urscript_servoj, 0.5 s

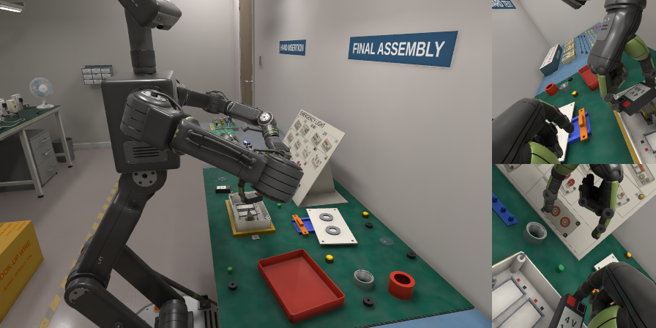R joints 68 28 -102 135 23 -91 93, 324 -24 92, 0 0 -100, 96 28 0, 37, tips 14 11 124, 15 81 125, 7 45 63, -10 43 56, -22 42 51. L joints 65 50 -82 101 119 -44 -53, 424 78 126, -8 -31 -95, -14 94 -30, 50, tips 15 -2 124, 16 -91 125, 6 -44 74, -10 -40 66, -22 -39 60. Torso joints 459. Base. Camera 138 -908 564, 17 91 -37, 98 -19 -1
servoj([1.1806, 0.4889, -1.7731, 2.3544, 0.4098, -1.5832, 1.6231]) # right
rq_move(158) # right
set_thumb([0.014, 0.011, 0.124]) # right
set_index([0.015, 0.081, 0.125]) # right
set_middle([0.007, 0.045, 0.063]) # right
set_ring([-0.010, 0.043, 0.056]) # right
set_little([-0.022, 0.042, 0.051]) # right
servoj([1.1385, 0.8773, -1.4382, 1.7584, 2.0717, -0.7596, -0.9274]) # left
rq_move(121) # left
set_thumb([0.015, -0.002, 0.124]) # left
set_index([0.016, -0.091, 0.125]) # left
set_middle([0.006, -0.044, 0.074]) # left
set_ring([-0.010, -0.040, 0.066]) # left
set_little([-0.022, -0.039, 0.060]) # left
set_torso([0.459])
set_base([0.000, 0.000, 0.0000])

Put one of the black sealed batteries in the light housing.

servoj([1.0895, 0.2478, -1.7420, 2.2341, 0.4200, -1.8886, 1.8865]) # right
rq_move(199) # right
set_thumb([0.016, 0.034, 0.121]) # right
set_index([0.017, 0.059, 0.121]) # right
set_middle([0.007, 0.044, 0.063]) # right
set_ring([-0.010, 0.044, 0.055]) # right
set_little([-0.021, -0.039, 0.060]) # left
set_base([0.000, 0.000, 0.0003])
